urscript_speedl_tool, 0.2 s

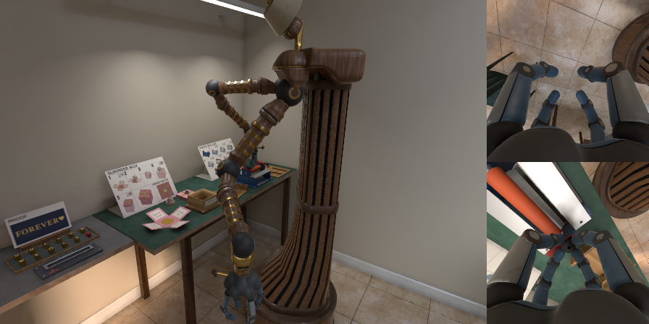R 42 671 2032, 0 100 1, -54 1 -84, 29, tips 0 -24 177, 25 0 178, 0 25 177, -24 0 178. L -1 830 813, 0 100 0, -44 0 90, 59, tips 0 40 179, 39 0 179, 0 -39 179, -39 0 179. Base. Camera 826, 0 30 95, 100 0 0

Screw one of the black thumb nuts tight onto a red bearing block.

speedl(in_tool([0.005, 0.002, 0.000, 0.00, 0.00, 0.00]), a=5) # right
rq_move(213) # right
set_thumb([0.000, -0.009, 0.005]) # right
set_index([0.011, 0.000, 0.004]) # right
set_middle([-0.001, 0.011, 0.003]) # right
set_ring([-0.014, 0.001, -0.001]) # right
speedl(in_tool([0.000, 0.000, 0.000, 0.00, 0.00, 0.00]), a=5) # left
rq_move(178) # left
set_thumb([0.000, 0.000, 0.000]) # left
set_index([0.000, 0.000, 0.000]) # left
set_middle([0.000, 0.000, 0.000]) # left
set_ring([0.000, 0.000, 0.000]) # left
set_base([0.000, 0.000, 0.00])
